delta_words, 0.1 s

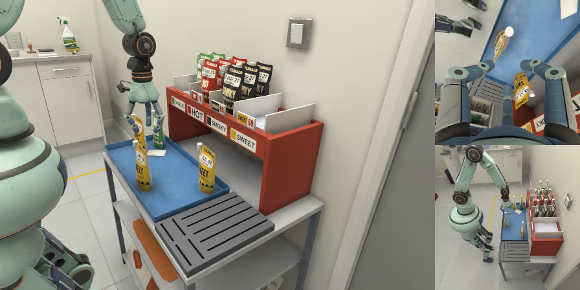R -221 341 824, 0 100 0, 82 0 57, 53, tips 0 -34 146, 30 17 146, -30 17 147. Base. Camera 571, 1 44 90, 100 -2 0

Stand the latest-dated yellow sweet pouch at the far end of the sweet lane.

R left 18 down 27 near 5 tipaway 0t500499500i500500500m500500500 B500500500
